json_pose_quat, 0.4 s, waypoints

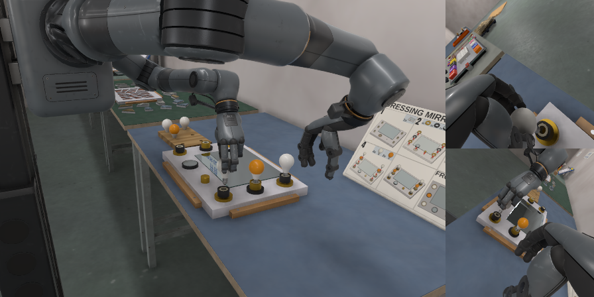R 499 -362 211, -1 0 -100, 2 100 0, 51, tips 16 13 124, 27 81 125, 6 80 125, -13 40 67. L 399 -114 136, 2 5 -100, 22 97 6, 37, tips 17 -19 123, 26 -73 125, 6 -72 124, -13 -42 57. Base. Camera 19 -869 507, 41 84 -36, 90 -44 1
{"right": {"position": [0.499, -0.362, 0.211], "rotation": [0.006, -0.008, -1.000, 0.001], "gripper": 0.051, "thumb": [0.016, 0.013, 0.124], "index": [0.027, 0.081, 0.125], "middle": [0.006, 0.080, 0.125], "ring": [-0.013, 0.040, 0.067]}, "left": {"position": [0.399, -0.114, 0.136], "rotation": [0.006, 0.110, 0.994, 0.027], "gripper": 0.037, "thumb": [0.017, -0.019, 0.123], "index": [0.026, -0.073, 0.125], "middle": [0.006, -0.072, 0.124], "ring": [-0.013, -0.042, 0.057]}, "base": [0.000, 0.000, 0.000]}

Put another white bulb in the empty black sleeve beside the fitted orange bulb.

{"right": {"position": [0.498, -0.362, 0.211], "thumb": [0.017, 0.012, 0.124], "index": [0.027, 0.080, 0.125]}, "left": {"position": [0.395, -0.115, 0.120], "gripper": 0.022, "thumb": [0.019, -0.038, 0.119], "index": [0.025, -0.063, 0.123], "middle": [0.006, -0.063, 0.121], "ring": [-0.013, -0.041, 0.058]}}
